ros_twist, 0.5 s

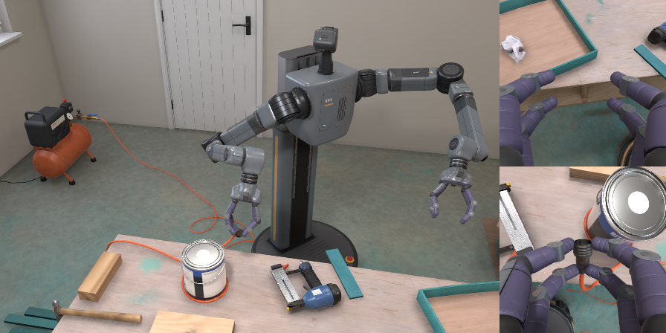R 342 -620 958, 28 -41 -87, -62 -77 16, 21, tips 23 -19 175, 22 21 174, -22 11 175, -22 -14 175. L 731 31 996, 43 -60 -67, -81 -59 0, 78, tips 22 48 176, 22 -49 176, -22 -49 176, -22 49 176. Camera 1422 -1269 2047, -71 45 -54, 55 84 -1

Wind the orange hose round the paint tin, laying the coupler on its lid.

right_twist: {linear: {x: 0.214, y: -0.058, z: -0.038}, angular: {x: 0.17, y: -0.17, z: -0.17}}
right_gripper: {position: 0.007}
right_thumb: {thumb_x: 0.000, thumb_y: 0.000, thumb_z: 0.000}
right_index: {index_x: 0.000, index_y: 0.000, index_z: 0.000}
right_middle: {middle_x: 0.000, middle_y: 0.000, middle_z: 0.000}
right_ring: {ring_x: 0.000, ring_y: 0.000, ring_z: 0.000}
left_twist: {linear: {x: 0.000, y: 0.000, z: 0.000}, angular: {x: 0.00, y: 0.00, z: 0.00}}
left_gripper: {position: 0.078}
left_thumb: {thumb_x: 0.000, thumb_y: 0.000, thumb_z: 0.000}
left_index: {index_x: 0.000, index_y: 0.000, index_z: 0.000}
left_middle: {middle_x: 0.000, middle_y: 0.000, middle_z: 0.000}
left_ring: {ring_x: 0.000, ring_y: 0.000, ring_z: 0.000}
